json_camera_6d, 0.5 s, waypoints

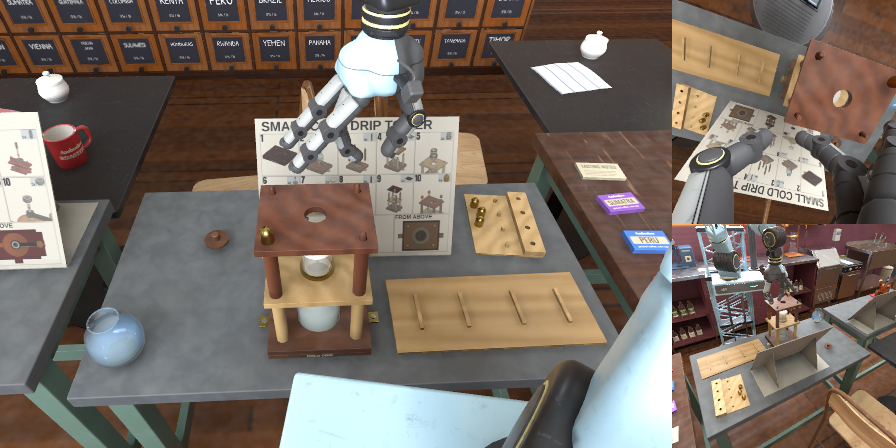R 56 -117 684, -3 71 70, -96 18 -22, 30, tips 0 -27 176, 30 124 157, 0 26 178, -30 125 157. Camera 765, 1 -70 -71
{"arm": {"position": [0.056, -0.117, 0.684], "rotation": [0.288, 0.675, -0.679, -0.957, 0.184, -0.223], "gripper": 0.030, "thumb": [0.000, -0.027, 0.176], "index": [0.030, 0.124, 0.157], "middle": [0.000, 0.026, 0.178], "ring": [-0.030, 0.125, 0.157]}}

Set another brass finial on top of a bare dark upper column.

{"arm": {"position": [0.153, -0.172, 0.746], "rotation": [-0.281, 0.671, -0.686, -0.959, -0.213, 0.185], "gripper": 0.030, "thumb": [0.000, -0.027, 0.176], "index": [0.030, 0.123, 0.158], "middle": [0.000, 0.026, 0.178], "ring": [-0.030, 0.125, 0.157]}}
